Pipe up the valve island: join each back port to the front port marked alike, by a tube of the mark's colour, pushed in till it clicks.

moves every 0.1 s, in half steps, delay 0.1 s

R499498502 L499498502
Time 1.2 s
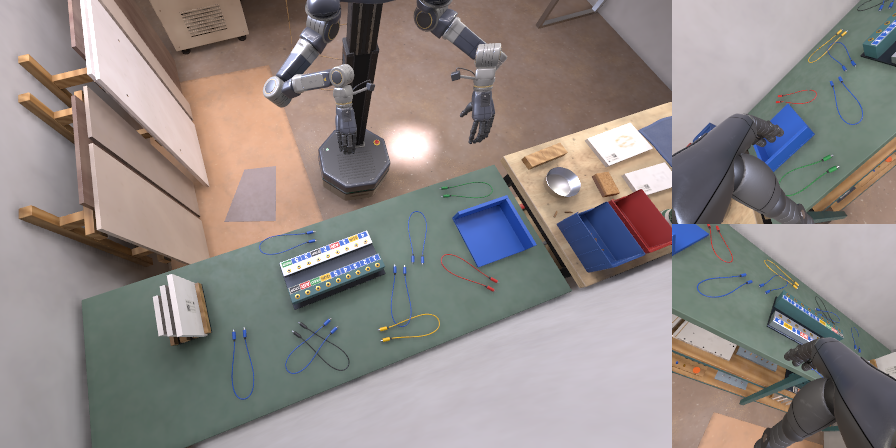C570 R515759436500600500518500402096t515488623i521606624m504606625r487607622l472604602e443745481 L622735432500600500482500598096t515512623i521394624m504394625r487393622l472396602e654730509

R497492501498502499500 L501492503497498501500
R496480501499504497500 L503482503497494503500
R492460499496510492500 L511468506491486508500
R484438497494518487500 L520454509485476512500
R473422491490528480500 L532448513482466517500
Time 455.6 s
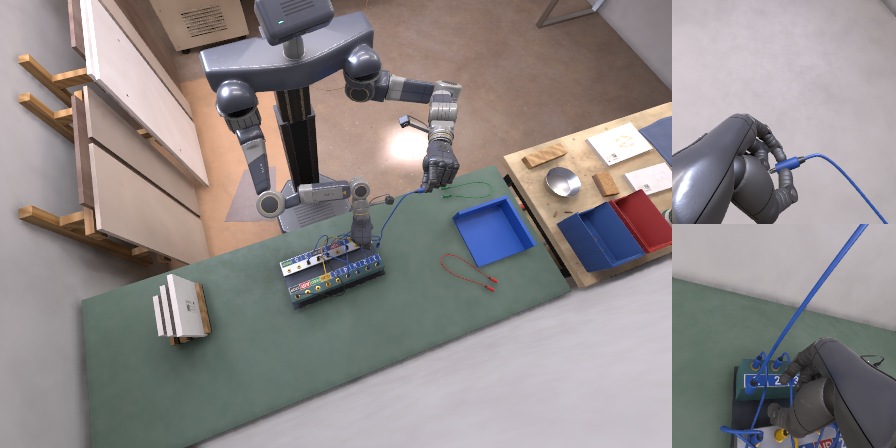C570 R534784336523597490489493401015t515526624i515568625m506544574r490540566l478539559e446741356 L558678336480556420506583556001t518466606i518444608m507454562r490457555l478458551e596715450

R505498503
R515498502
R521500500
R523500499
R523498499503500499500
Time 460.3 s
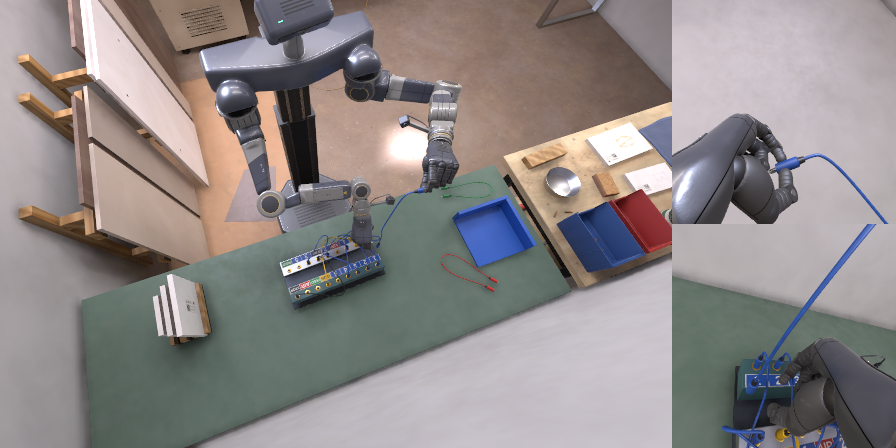C570 R534784337523597491489493401015t515526625i515567626m506544574r490540566l478539559e446741356 L558678336480556420506583556001t518466606i518444608m507454562r490457555l478458551e596715450

hold
hold
R504498500
R513498501
R521500500498500499500
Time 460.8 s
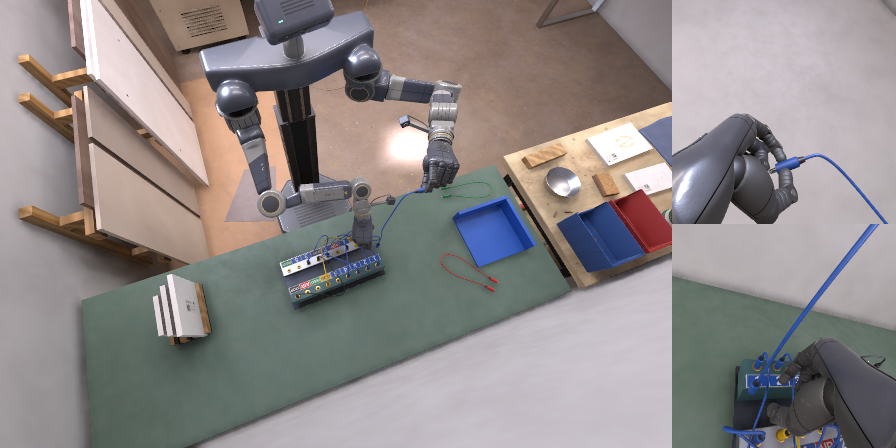C570 R535784336523597491489493401015t515526625i515567626m506544574r490540566l478539559e447740356 L558678336480556420506583556001t518466606i518444608m507454562r490457555l478458551e596715450

R523500499
R521498500
R516498500
R512500500
R506500501
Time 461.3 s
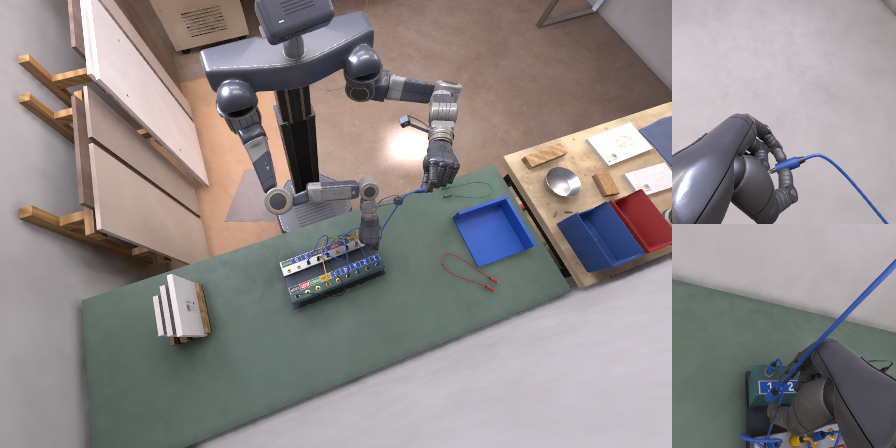C570 R542784336523597490489493401015t515526625i515567626m506544574r490540566l478539559e453739358 L558678336480556420506583556001t518466606i518444608m507454562r490457555l478458551e596715450

R502498501
hold
hold
hold
hold
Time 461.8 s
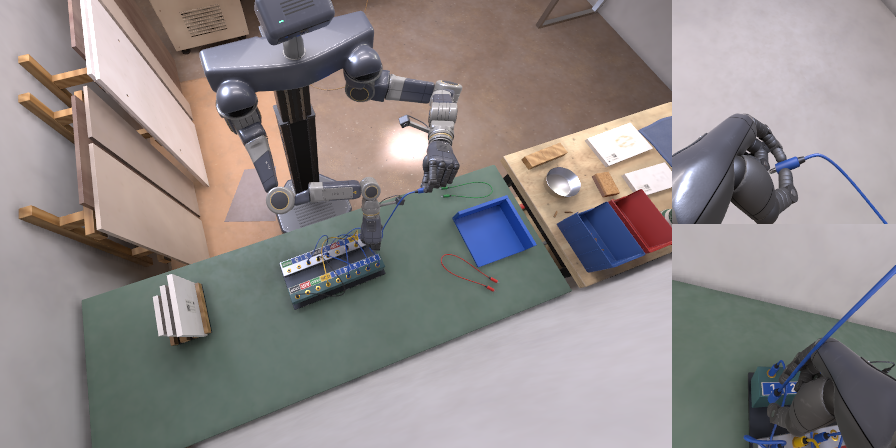C570 R543783336523597490489493401015t515526625i515567626m506544574r490540566l478539559e454739359 L558678336480556420506583556001t518466606i518444608m507454562r490457555l478458551e596715450

Lt500493496
R497500501t500506500i500495500
hold
R497500501t500506500i500494500
Rt500505500i500494500
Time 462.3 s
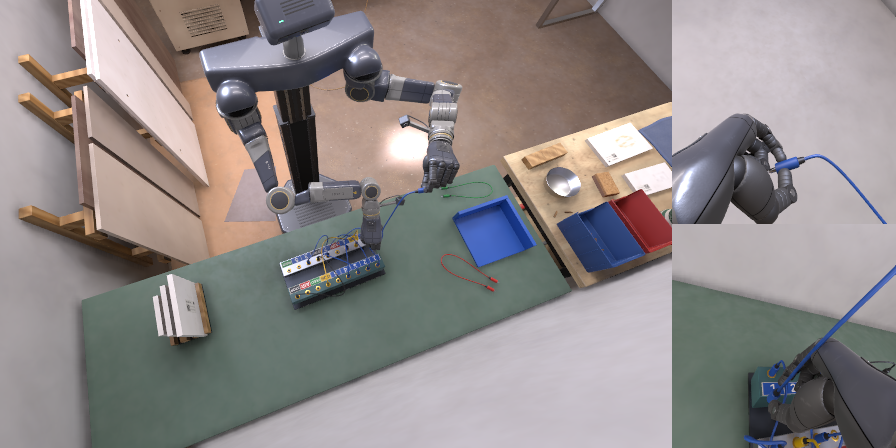C570 R543784336523597490489493401007t515531625i516563626m506544574r490540566l478539559e454739359 L558678336480556420506583556001t517465606i518443608m507454562r490457555l478458551e596715450

R497500501t500505500i500494500
Rt500505500i501494500
Rt500502499i501497499
Rt500506498i501493498m500500499r500500499l500500499
Rt501511496i502489496m500500497r500500497l501500497
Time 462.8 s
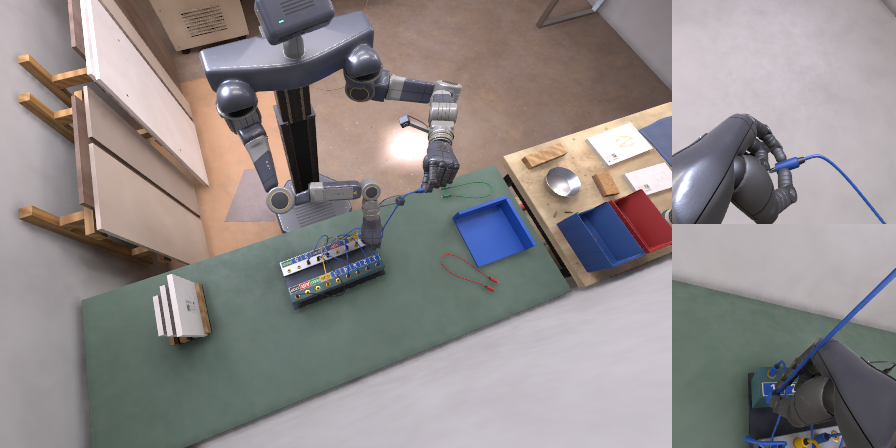C570 R543784336523597490489493401000t515536624i516556625m506544574r490540566l478539559e454739359 L558678336480556420506583556001t517465606i518443608m507454562r490457555l478458551e596715450

hold
Rt501511497i502490496m500500497r500500497
Rm500500497r500500497l501500498
Rt500506498i500494498m500500497r500500497l500500498
Rt501504499i500495499m500500497r500500497l500500498
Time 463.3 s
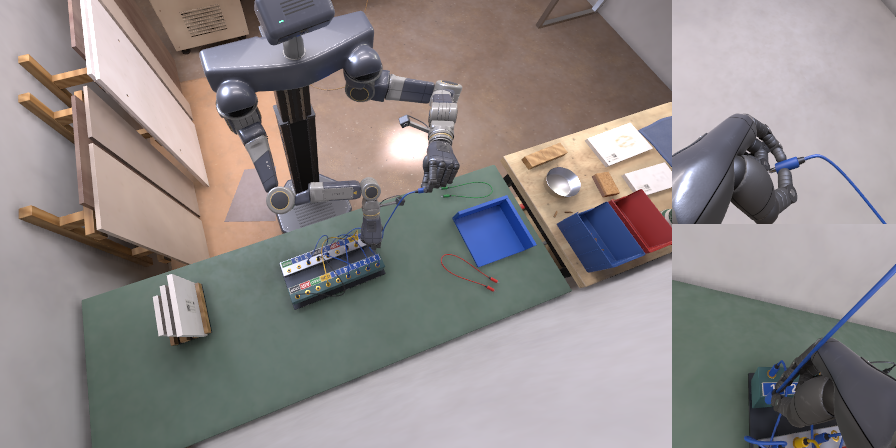C570 R543784336523597490489493401000t515538624i517555625m506544570r490540562l479539556e454739359 L558678336480556420506583556001t517465606i518443608m507454562r490457555l478458551e596715450

Rm500500497l500501498
Rt501503499i501496499m500500498l500500499
Rt501498500i500503500m500500502r500500502l500500502
Rt500491500i499510500m500501504l500500503
Rt500490500i499512500m500501504r499501505l500499503
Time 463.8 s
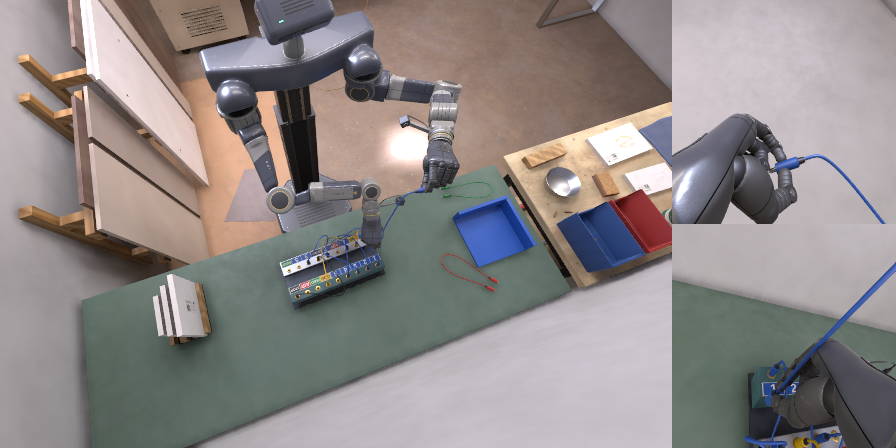C570 R543784336523597490489493401001t515535624i516558625m506544569r491540561l479539556e454739359 L558678336480556420506583556001t517465606i518443608m507454562r490457555l478458551e596715450

Rt500491500i499510500m500501503l500500502
Ri499505500m500500502r500501503l500500502
Rr500500502
Rm500499501l500500502
Rm500499501
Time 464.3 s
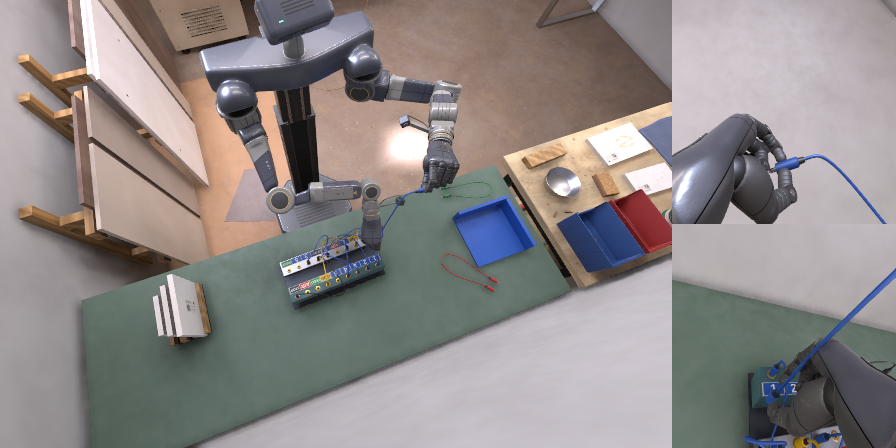C570 R543784336523597490489493401015t515526624i515567625m507545572r490540566l478539558e454739359 L558678336480556420506583556001t517465606i518443608m507454562r490457555l478458551e596715450

hold
R493500501m500499501
R486500501l501500500
R475500504e490498494
R463500505
R462498506
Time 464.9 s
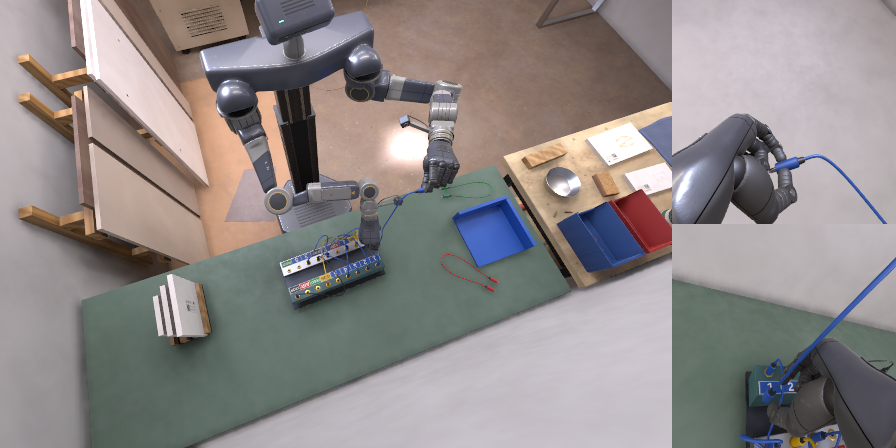C570 R540784336523597490489493401014t515526624i515567625m507543574r490540566l479539559e452739358 L558678336480556420506583556001t517465606i518443608m507454562r490457555l478458551e596715450

R468500505
R480500503
R490500501
hold
hold
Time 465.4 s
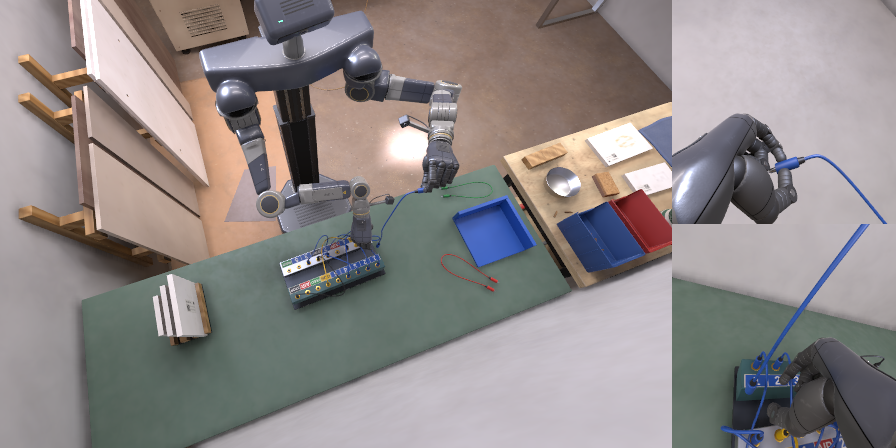C570 R534784336523597490489493401014t515526624i515567625m507543574r490540566l479539559e446741356 L558678336480556420506583556001t517465606i518443608m507454562r490457555l478458551e596715450

Lt501494498
R501500503
R510500503
R518500501
R525500500
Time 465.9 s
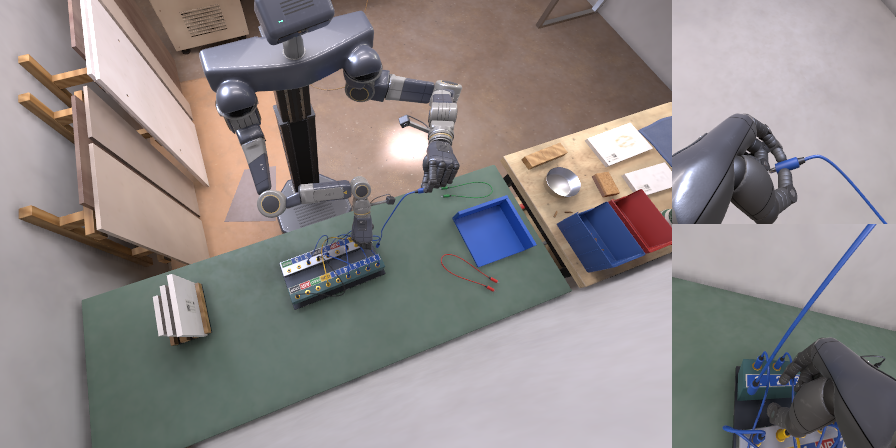C570 R535784337523597490489493401014t515526624i515567625m507543574r490540566l479539559e447741357 L558678336480556420506583556001t517466606i518443608m507454562r490457555l478458551e596715450

R525500500500500500500
R519498499
R513498498
R509500500
R504500500
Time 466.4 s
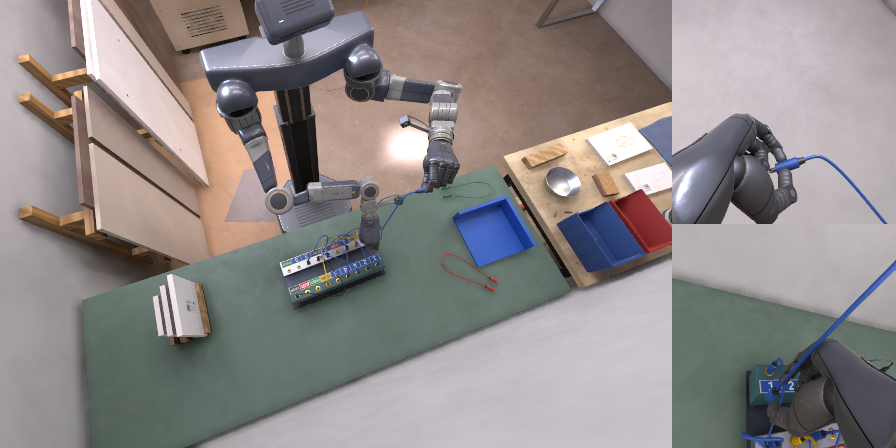C570 R542784336523597490489493401014t515526624i515567625m507543574r490540566l479539559e453739359 L558678336480556420506583556001t517466606i518443608m507454562r490457555l478458551e596715450

hold
hold
hold
hold
hold
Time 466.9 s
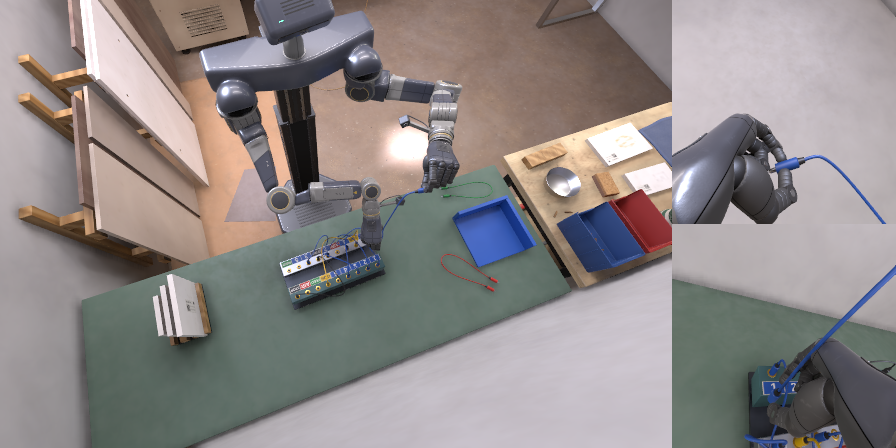C570 R543784336523597490489493401014t515526624i515567625m507543574r490540566l479539559e454739359 L558678336480556420506583556001t517466606i518443608m507454562r490457555l478458551e596715450

R497500501t500504500i500495500
R500500500
Rt500504500i501494500
Rt500504500i501494500
Ri501495500
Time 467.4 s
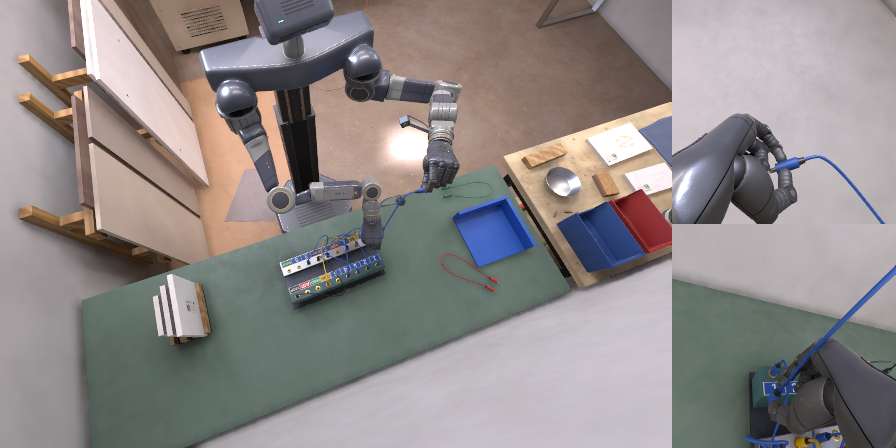C570 R543784336523597490489493401008t515530624i515563626m507543574r490540566l479539559e455739359 L558678336480556420506583556001t517466606i518443608m507454562r490457555l478458551e596715450

Rt499503500i500494500
Rt499503500
Rt500504500
Rt500504500i500499500
Rt500504500
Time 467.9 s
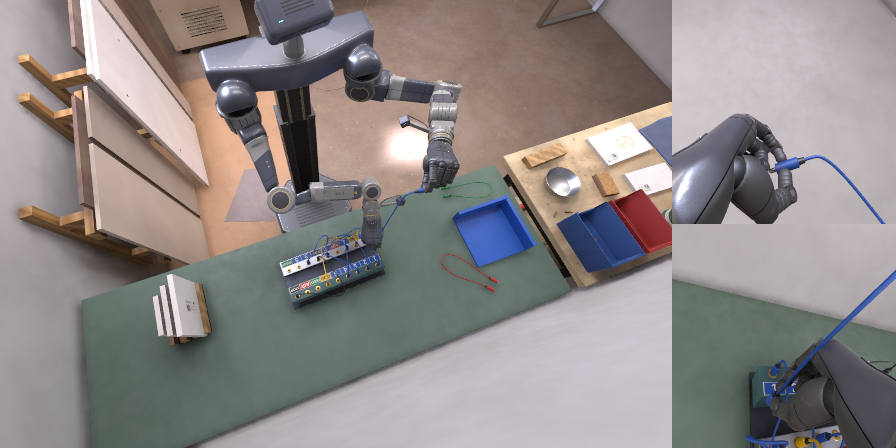C570 R543784336523597490489493401000t515535624i516556626m507543574r490540566l479539559e455739359 L558678336480556420506583556001t517466606i518443608m507454562r490457555l478458551e596715450

Rt500503499i501494498
Rt501507497i502489496m500500497r500500497l500500497
Rt501502499i501493498
Rt501505499m500500497r500500497
R495498502i501494499m500500497r500500497l501500498 L493498501
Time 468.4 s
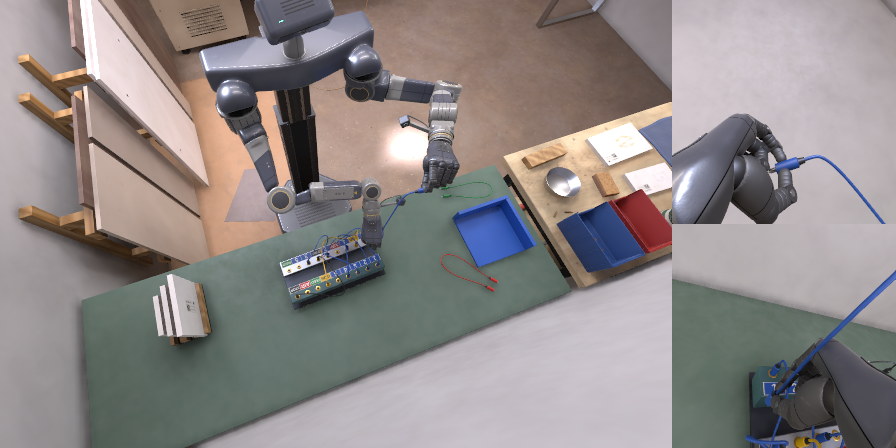C570 R543784336523597490489493401000t515536624i516553625m507543572r490540564l479539557e455739359 L558678336480556420506583556001t517466606i518443608m507454562r490457555l478458551e596715450

R494488499i501494498m500500497r500500497l501501498e506486497 L486494497
R490472497t500506498i501493498m500500497l500501498 L476488489
R477450487500498500500t500505498i501494498r500501498l500501498 L456486476e498478471
R463434475503498499500t500505499m500501499l500500499 L436486462e495472456
R444428460503498499500 L418490450e487480433
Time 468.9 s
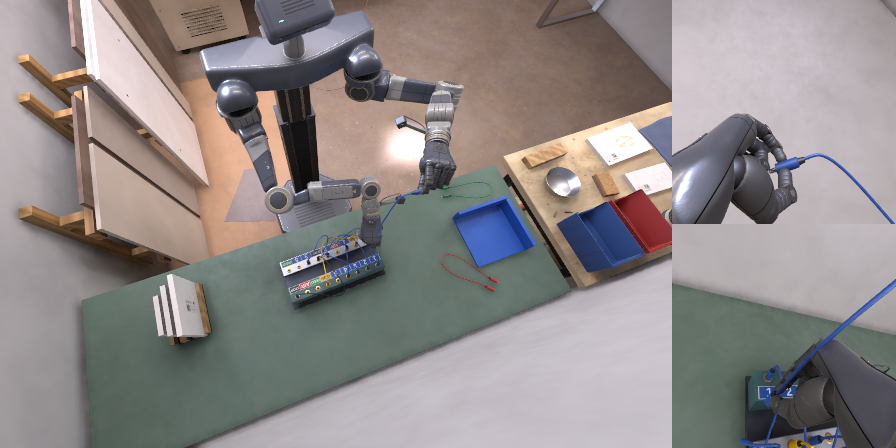C570 R541778334523597490489493401000t515536624i516553626m507543568r490540560l479540554e453736357 L553676333480556420506583556001t517466606i518443608m507454562r490457555l478458551e595712446

R428432448503496499500r500501500l500500501 L408498444e479492418
R416450437503496499500t501504499i501496499m500500501 L404510442e471504413
R407472432503496499500r500500501e464496487 L407520441e463516415
R405494431503496499500m500499502r500500502l501499501e414504491 L410528443e456526418
R407516432504494497500t500503499i500496499m500500502l501499502e409504495 L415538448e453534428
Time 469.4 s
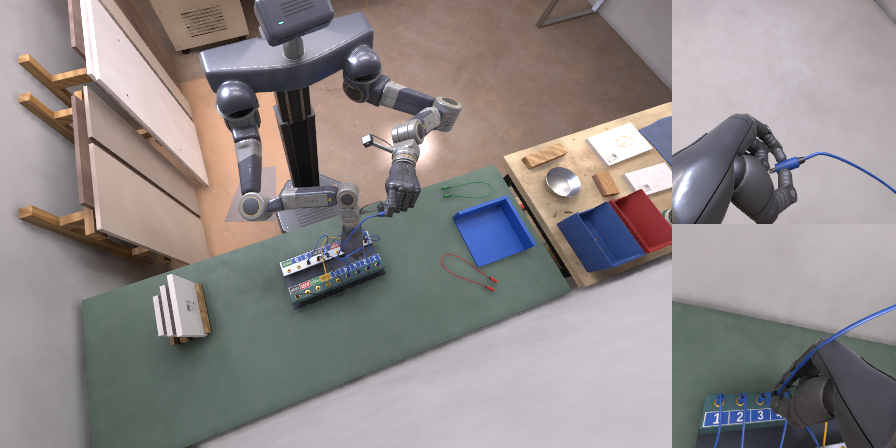C570 R522763319523597494492496400000t515535625i517553626m507544568r490541560l478541555e434733350 L530677317480556420506582556001t517466606i518443608m507454562r490457555l478458551e588709422

R413540438i500497499m500500502r500500502e423520507 L421554454e454546438
R426558448503498499500m500500502e438532516 L429562458
R446572461501498498500l500500501e460536519 L447568468
R463576475r500500501e476534519 L463566480
R481568489500500500500t500503499m500500501l500500501e490528515 L478550490
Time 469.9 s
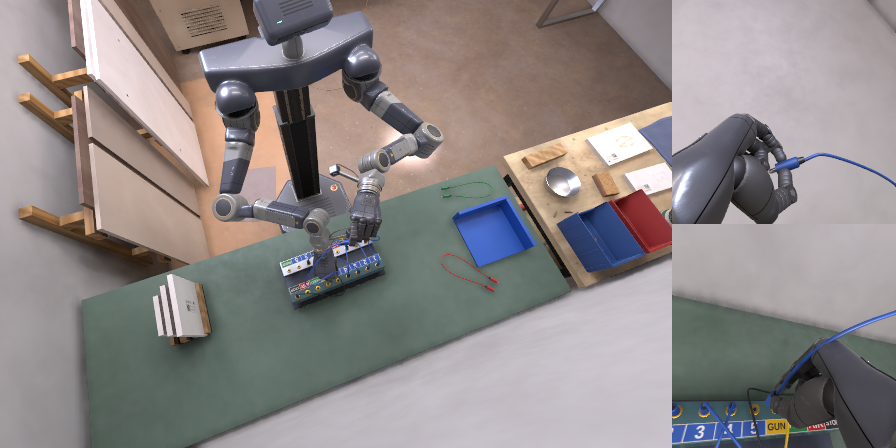C570 R500777303525597497495499400000t515535625i516553626m507544571r490541563l479540557e411741353 L509694304480556420506582556001t517466606i518443608m507454562r490457555l478458551e573724405

R490552497 L488532498t502493497
R495534502500500500500 L493514501
R496520503
R497508501r500499501
hold
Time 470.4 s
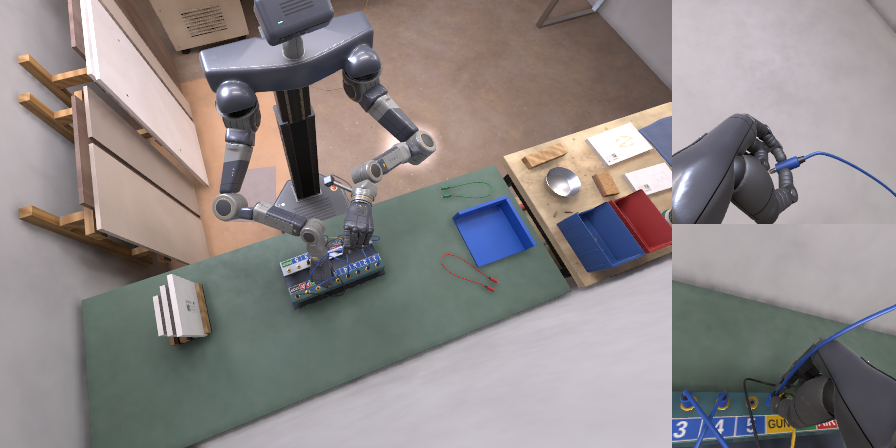C570 R499788302525597498496499400000t515535624i516553626m507544572r490541563l479539558e411745355 L507700303480556420506583556001t518466606i518443608m507454562r490457555l478458551e571728405

Rm500500501
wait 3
L497500501
L499500502
hold
L496498503
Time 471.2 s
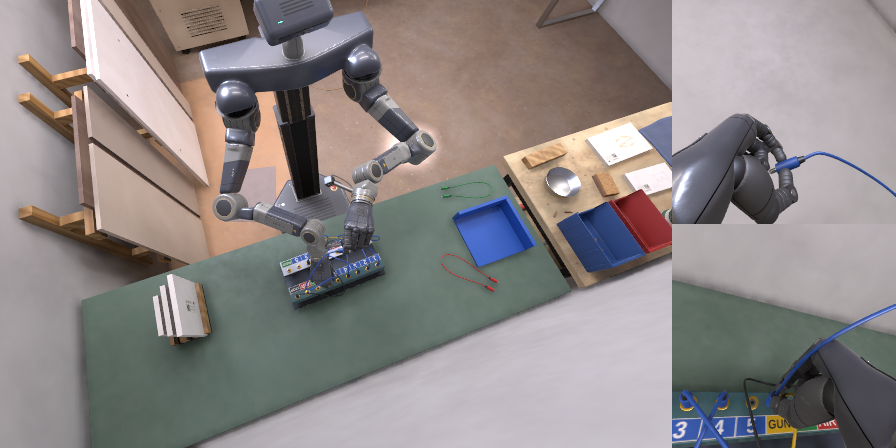C570 R499788302525597498496499400000t515535624i516553626m507544573r490540564l479539558e411745355 L508700303480556420506583556001t518466606i518443608m507454562r490457555l478458551e572728405

hold
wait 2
R507500504499500497500
R518502505499500493500
R519504504499500493500
R512508502500500496500
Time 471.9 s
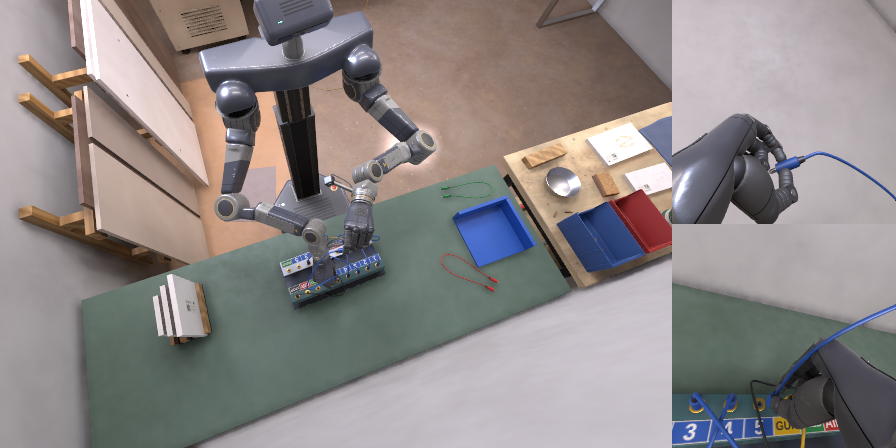C570 R502788302528596498496499400000t515535624i516553626m507544573r490540564l479539558e412746356 L508700303480556420506583556001t518466606i518443608m507454562r490457555l478458551e572728405

R503512502
R499510502
R502506505498500499500
R508502511
R511500513
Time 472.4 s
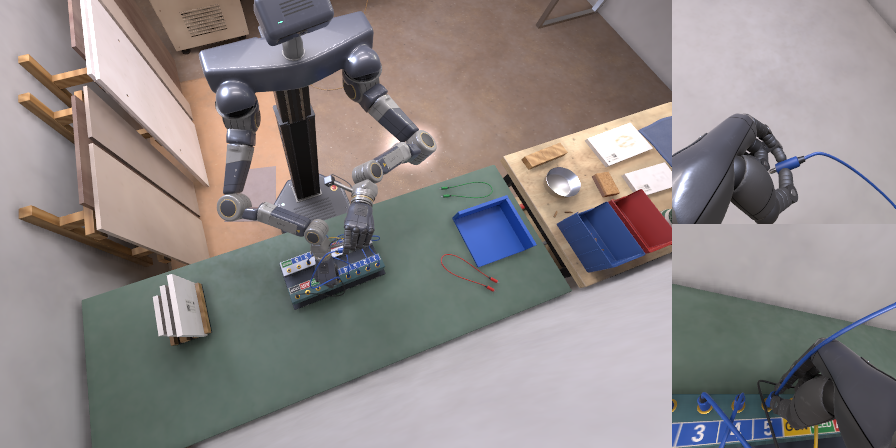C570 R504791303530595497496498400000t515535624i516553626m507544573r490540564l479539558e414747356 L508700303480556420506583556001t518466606i518443608m507454562r490457555l478458551e572728405

R511498513
R503490506e508490493
R493484501e500486491
R478488495
R470496492
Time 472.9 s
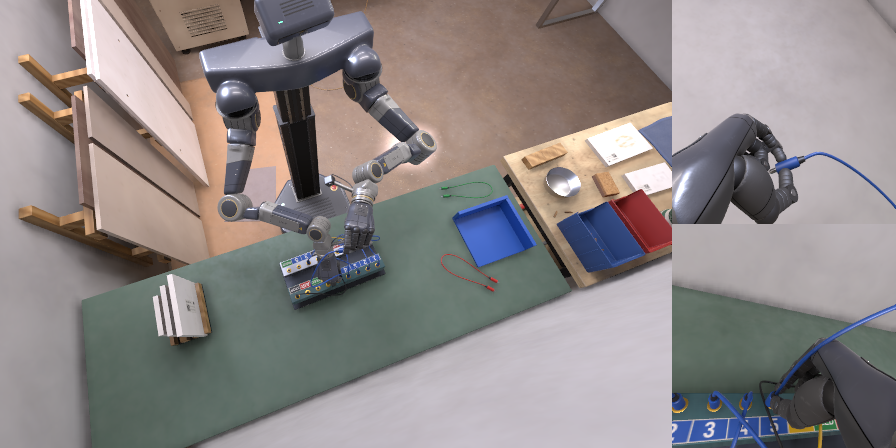C570 R504788304529596497496498400000t515535624i516553626m507544573r490540564l479539558e413746355 L508700303480556420506583556001t518466606i518443608m507454562r490457555l478458551e572728405

R468498491
R474498493
R484500496
hold
hold
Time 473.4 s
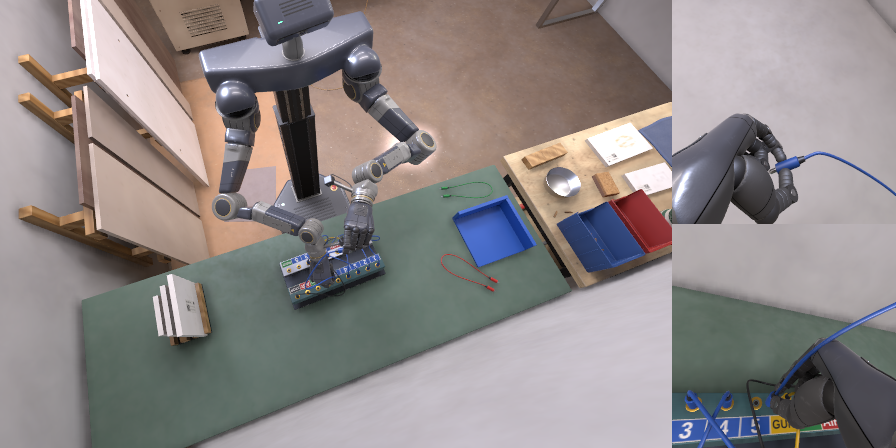C570 R499788302530595497496498400000t515535624i516553626m507544573r490540564l479539558e409747357 L508700303480556420506583556001t518466606i518443608m507454562r490457555l478458551e572728405

hold
R506498501
R517500503
R517504503
R511508501
R503510502
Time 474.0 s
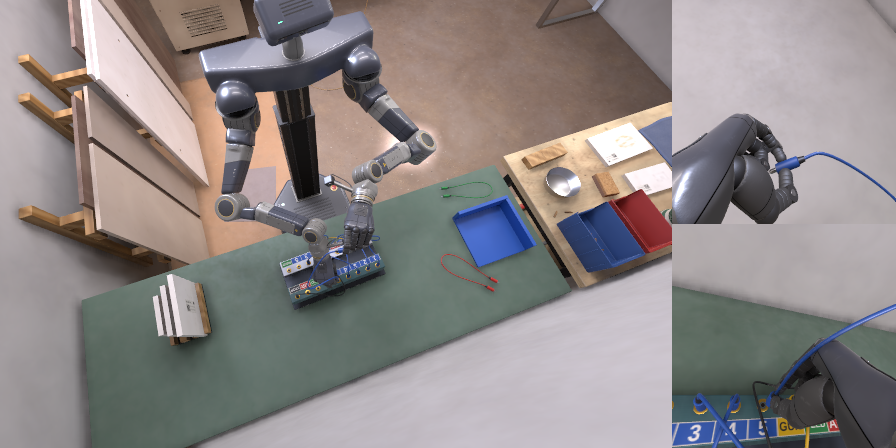C570 R502789302529596497496498400000t515535624i516553626m507544573r490540564l479539558e412746356 L508700303480556420506583556001t518466606i518443608m507454562r490457555l478458551e572728405

R501510503
R503506506
R506502510
R509498512e515492494
R509496512
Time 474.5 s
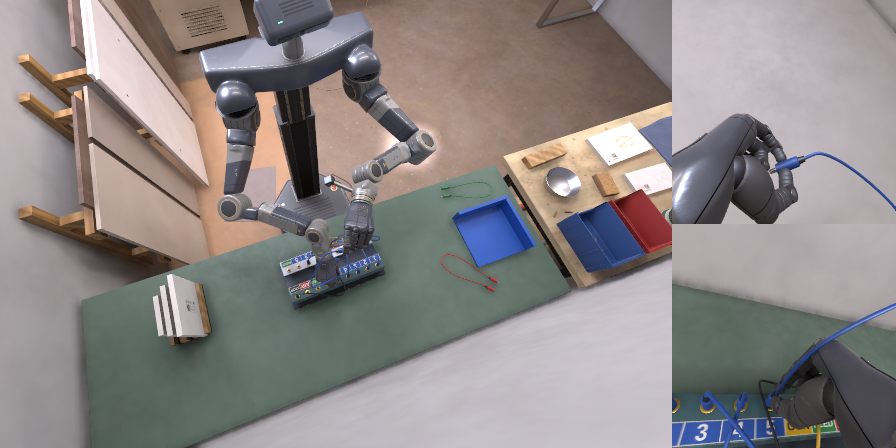C570 R504791303529596497496498400000t515535624i516553626m507544573r490540564l479539558e414747356 L508700303480556420506583556001t518466606i518443608m507454562r490457555l478458551e572728405

R501490507
R491484500
R479488493
R471496491503500499500
R468500491
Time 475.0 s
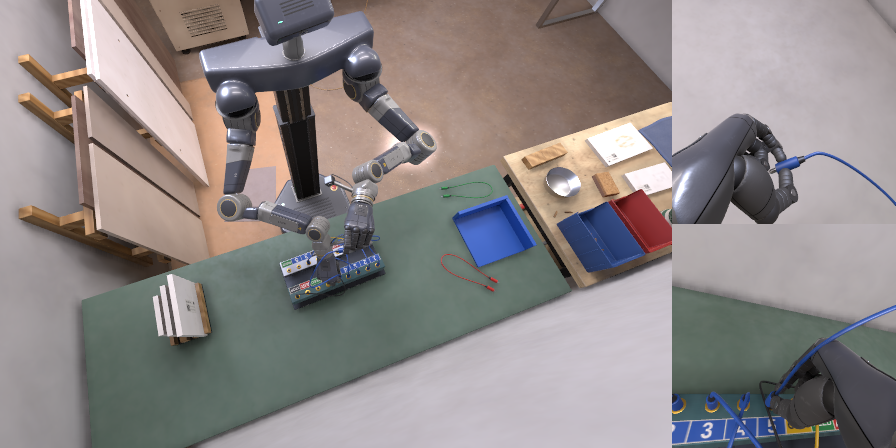C570 R503788303529596497496498400000t515535624i516553626m507544573r490540564l479539558e412746356 L508700303480556420506583556001t518466606i518443608m507454562r490457555l478458551e572728405

R473500494
R483500497
hold
hold
hold
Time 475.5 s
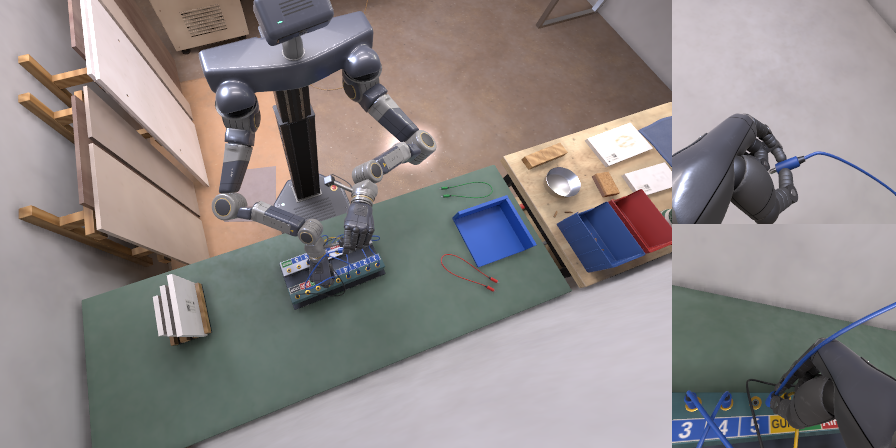C570 R499788302530595498496499400000t515535624i516553626m507544573r490540564l479539558e409747357 L508700303480556420506583556001t518466606i518443608m507454562r490457555l478458551e572728405

hold
hold
R503502502
R511504501
R515506502
R517506503
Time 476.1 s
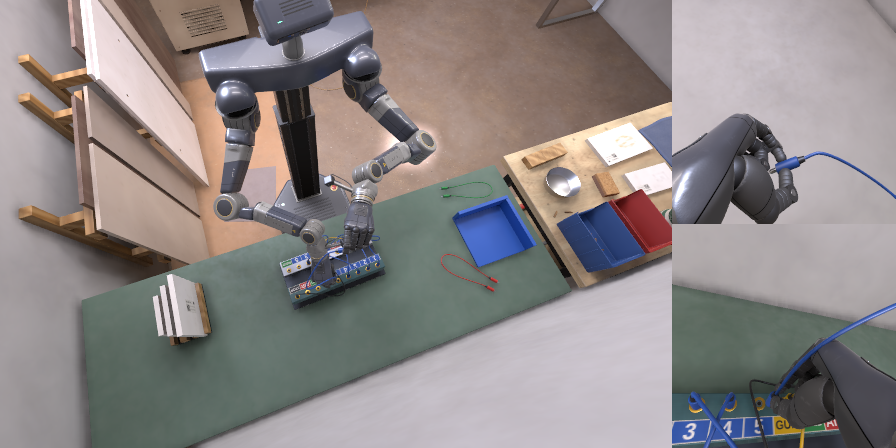C570 R501789302530595498496500400000t515535624i516553626m507544573r490540564l479539558e411747357 L508700303480556420506583556001t518466606i518443608m507454562r490457555l478458551e572728405

R510506503e515494494
R503504502
R499502502
hold
hold
R497500501
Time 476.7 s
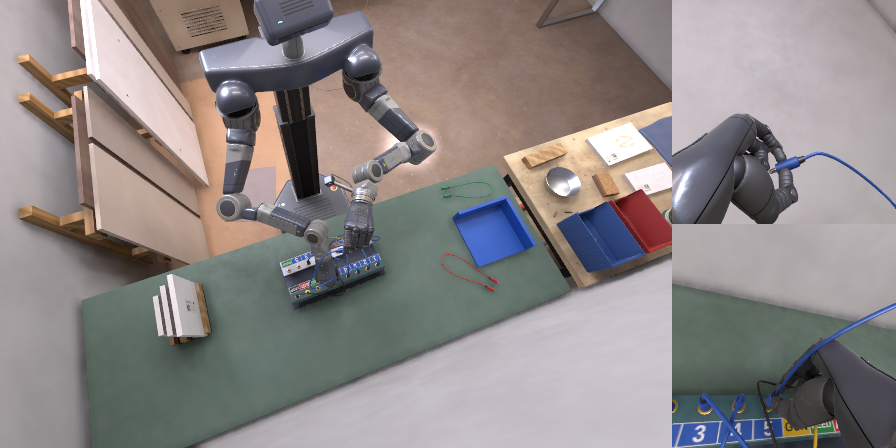C570 R504790302530595498496499400000t515535624i516553626m507544573r490540564l479539558e413746356 L508700303480556420506583556001t518466606i518443608m507454562r490457555l478458551e572728405

hold
R497502501
R497506501
R497510501499500502500
R497512501500500504500
R498518503500500509500
R500522504500500512500
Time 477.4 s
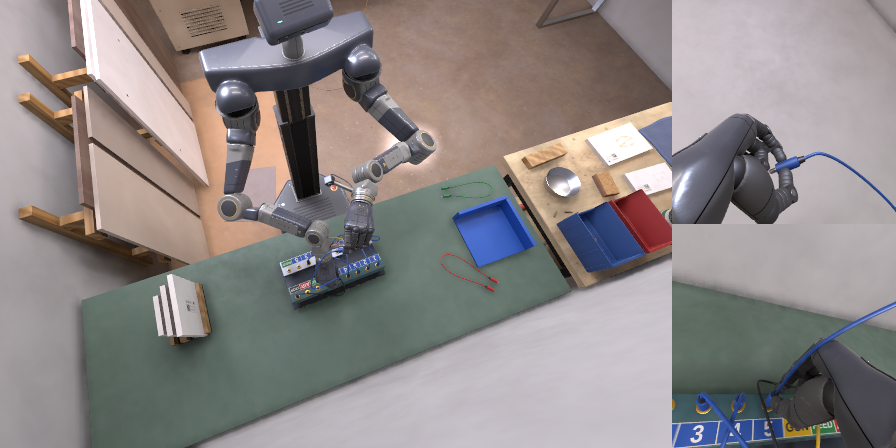C570 R504792302527596497496498400000t515535624i516553626m507544573r490540564l479539558e415746356 L508700303480556420506583556001t518466606i518443608m507454562r490457555l478458551e572728405

R498522503501500510500
R496520503
R496512503t500502500
R498504503i501496499m500500499
R498504503t500503500r500501499
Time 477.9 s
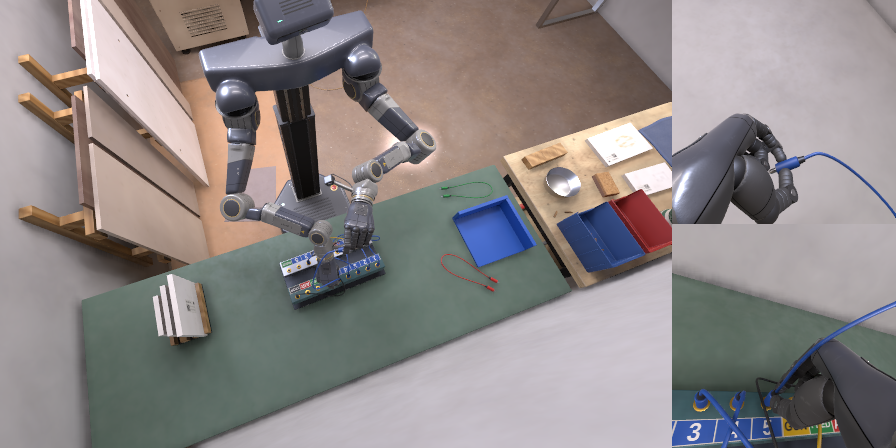C570 R504792302523597498496499400000t516536624i516553626m507544572r490540564l479539558e417745355 L508700303480556420506583556001t518466606i518443608m507454562r490457555l478458551e572728405

R498504503
hold
Rt499502499
Ri500497499
hold
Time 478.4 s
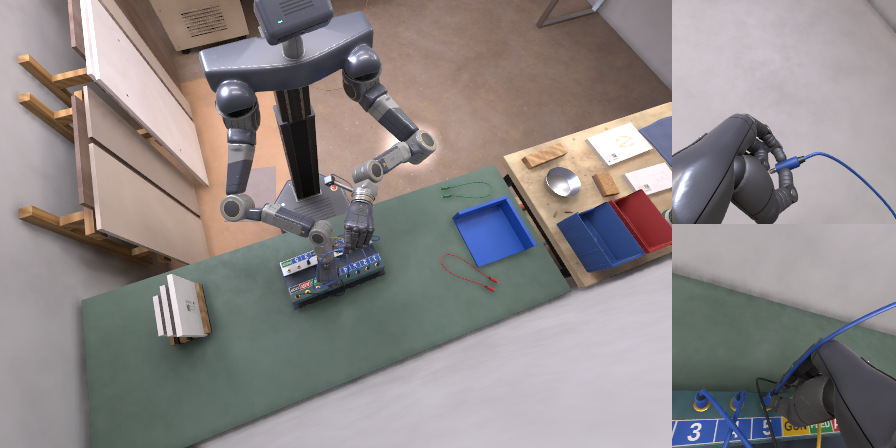C570 R504792302522597498496499400000t516536624i517553626m507544572r490541563l479539558e417745355 L508700303480556420506583556001t518466606i518443608m507454562r490457555l478458551e572728405

Rt500501500i500499500
Rt500500501i500501500
Rt500498500i500502500
Rt500496500i500504500
Rt500495500i500506500
Rt499491500i498517499m500500501r500500501l500500501
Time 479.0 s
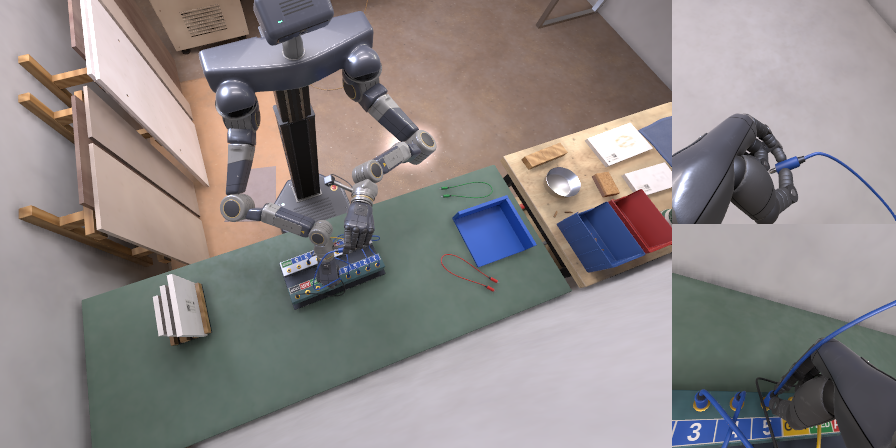C570 R504793302522597498496499400002t516532625i517553626m507544572r490541563l479539558e417745355 L508700303480556420506583556001t518466606i518443608m507454562r490457555l478458551e572728405

Rt500491500i498518498m500500502r500500502
Rt499496499i498511497
Rt500502499i499502499l500500501
Rt500504500i500497501r500499501
Rm500500501
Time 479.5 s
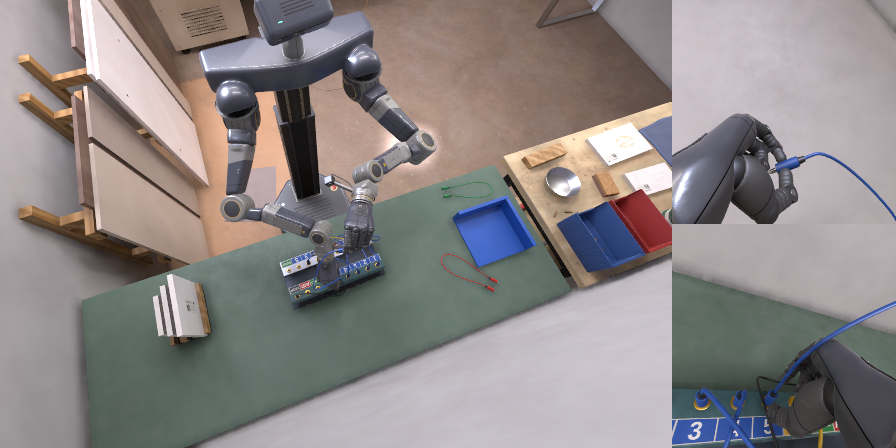C570 R504793302522597498496499400013t515527624i515567625m507543573r491541565l478539559e417746355 L508700303480556420506583556001t518466606i518443608m507454562r490457555l478458551e572728405

hold
hold
Ri500499500
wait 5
R503500504501500503500
R506498506502500505500
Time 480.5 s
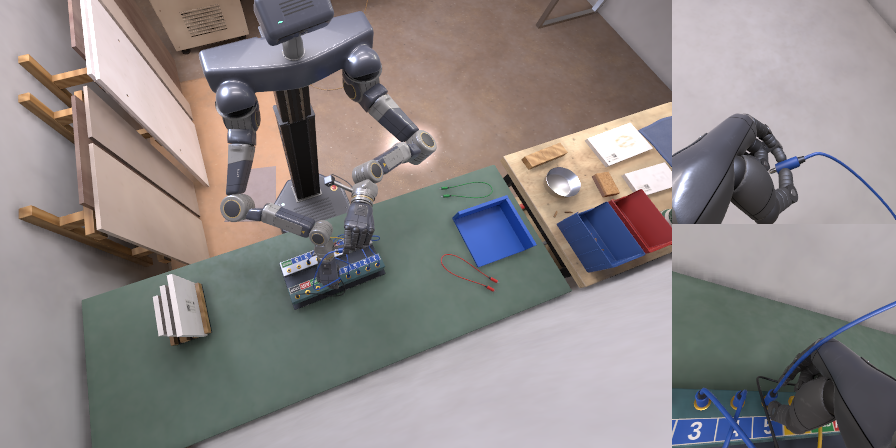C570 R504793302521598498496499400011t515528625i515565626m507543574r491540566l478539559e418745355 L508700303480556420506583556001t518466606i518443608m507454562r490457555l478458551e572728405

R508496507502500505500
R505498507502500505500
R502498505500500504500
hold
hold
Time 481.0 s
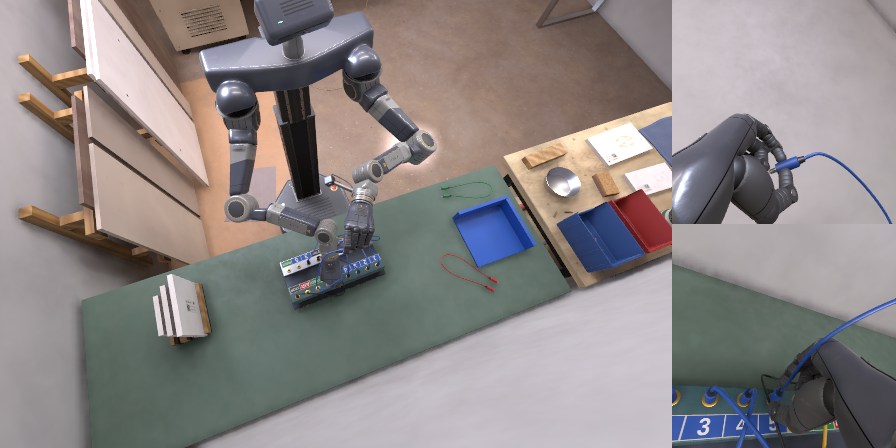C570 R506792303517599499496500400011t515528625i515565626m507543574r491540566l478539559e421744354 L508700303480556420506583556001t518466606i518443608m507454562r490457555l478458551e572728405

hold
R497498501t500505500i500495500
R498496499
Rt500505500i501494500
Rt500505500i501494500
Rt500505500
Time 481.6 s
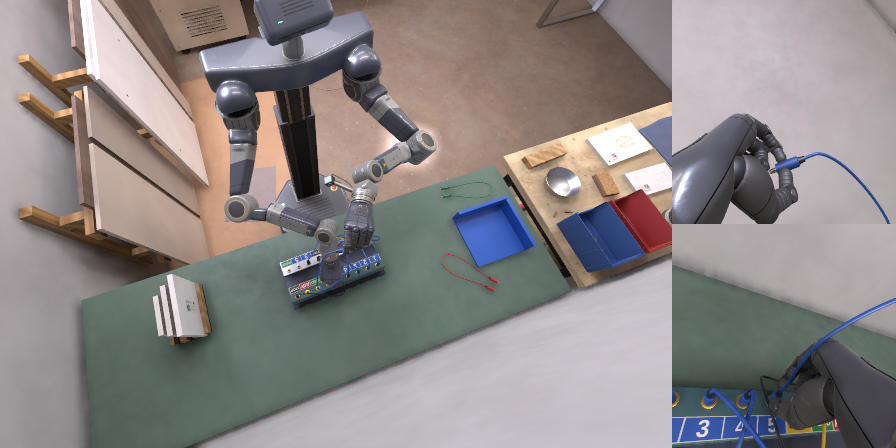C570 R506792303517599499496500400002t515534625i516559626m507543574r491540566l478539559e421744354 L508700303480556420506583556001t518466606i518443608m507454562r490457555l478458551e572728405

Rt500503499i500497499
Rt500507498i501493498m500500498r499501498l501500499
R496500503t500509497i501491497m500500497r500500497l501500497
Rt500506498i501493498
Rt500507498i501493498m500500497r500500497
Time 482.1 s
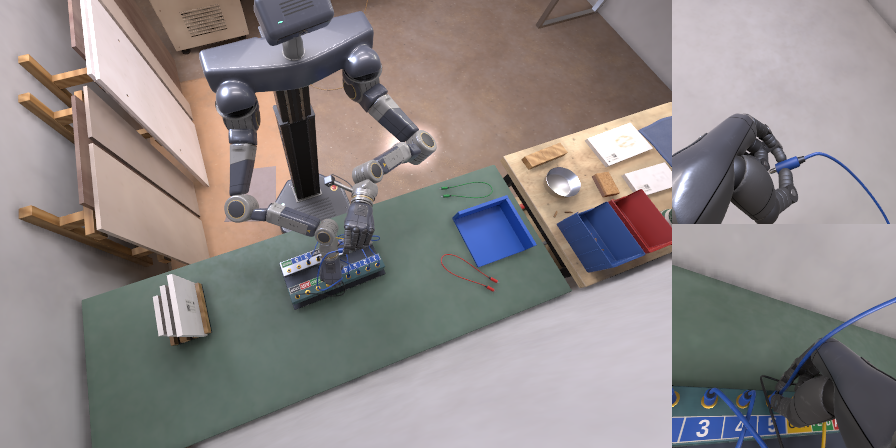C570 R506792303517598499496500400000t515537624i516555625m507544572r490540564l479540557e421744354 L508700303480556420506583556001t518466606i518443608m507454562r490457555l478458551e572728405

Rm500500497r500500497l500500498 Lt500493497
Rm500500497l500500498
Rt501508498i502492497m500500497r500500497l500500498
Rm500500497l500501498
Ri501491497m500500497r500501497l500501498
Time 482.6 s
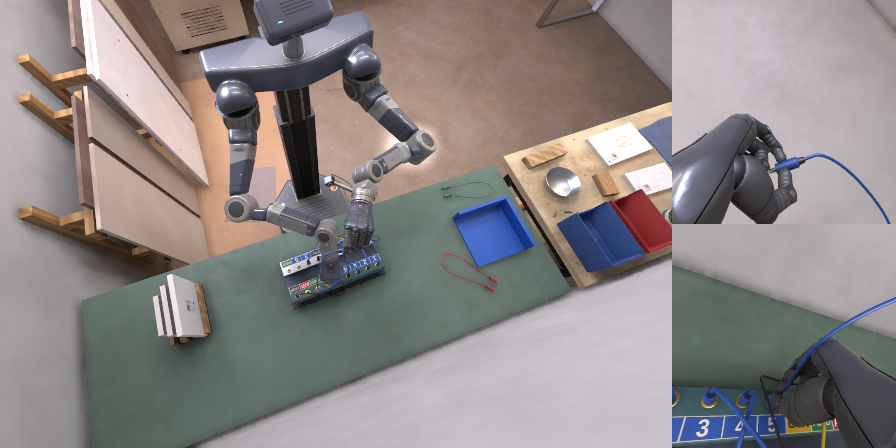C570 R506792303517599499496500400000t515537624i517555625m507544568r490540560l479540554e421744354 L508700303480556420506583556001t517466606i518443608m507454562r490457555l478458551e572728405

R495502502500500496500
R492506502500500491500t501509497m500500497l500501498
R490514501r499501498e491504504
R490520501500500496500m500501498
R492526502r499501499
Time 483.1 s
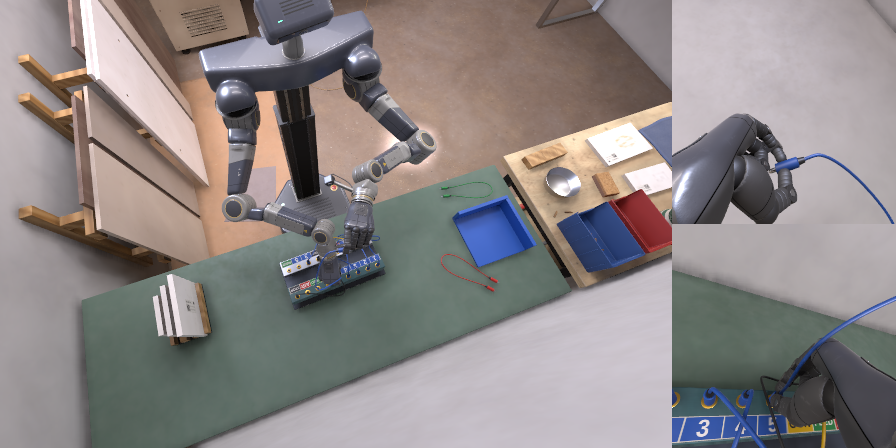C570 R505792303522598498496499400000t516537624i516555625m507544564r490541557l478541552e418745355 L508700303480556420506583556001t517466606i518443608m507454562r490457555l478458551e572728405

R494530503
R494530503t500508498i501493498r500502500
Rm500500501r500501501l500500501
Rm500499503r500500502l501499502
Rr500499502
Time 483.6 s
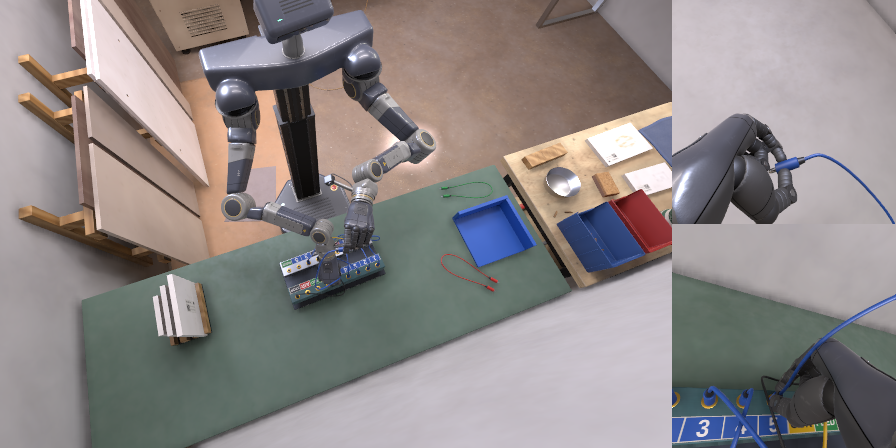C570 R505793303523597498496498400000t516536625i516554625m507545564r490543557l478541552e418746355 L508700303480556420506583556001t517466606i518443608m507454562r490457555l478458551e572728405

R492528502r500499502
R490532501l500500501
R489536499
R488542500
R492538502r500501499
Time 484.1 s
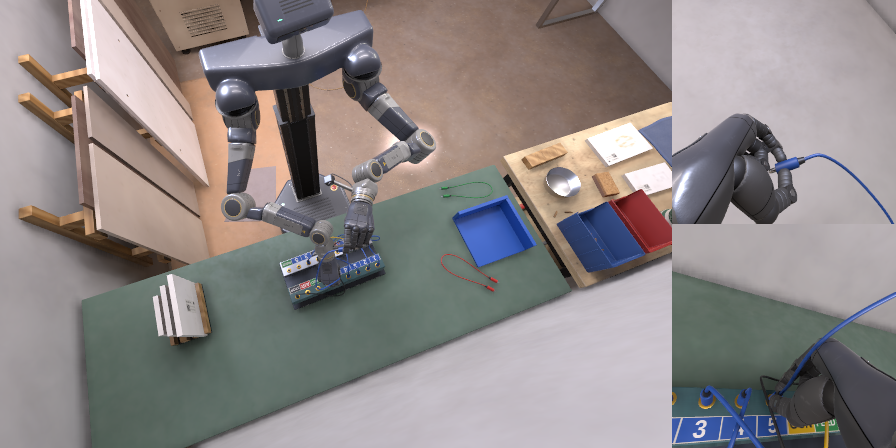C570 R505794303524597498496499400000t517536625i516554625m507544566r490541559l478540554e417746355 L508700303480556420506583556001t517466606i518443608m507454562r490457555l478458551e571728405

R493532505m500501499l501500499
R494522506
R497510505t499508498i501494498r500500499
R497500505i501494498
R497498505t499507498i501495498
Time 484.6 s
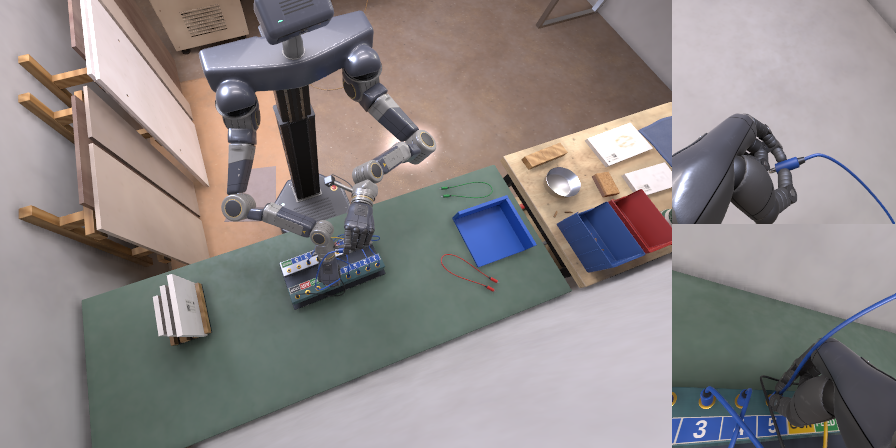C570 R505794303523597499496500400000t516537625i516555625m507545565r490542558l479540553e418746355 L508700302480556420506582556001t517466606i518443608m507454562r490457555l478458551e571728405

Rt499505499m500499501r500500501l500500501
Ri500496499m500499502r500500502
Rt499504499m500499503r500499502l500500502
Rr500499502
Ri501496499m500500502
Rt499500499i500499499m499500502r500500502l500500502
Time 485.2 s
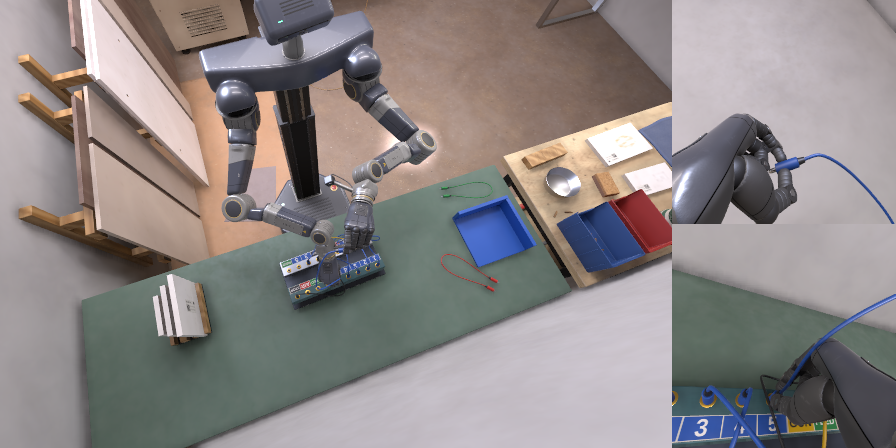C570 R505793303522597499496500400000t516537625i516556626m507544568r490541561l478540555e418746355 L508700303480556420506583556001t517466606i518443608m507454562r490457555l478458551e572728405

Rt500495499i500504499r500500502l501499503
Rt499492500i499508500m500500505l501499504
R496500503t500492500i499508500m500499504r500500502l501499503
Rm500500503r500500502l500500502
Rt500498500m500500501r500500502l500500501
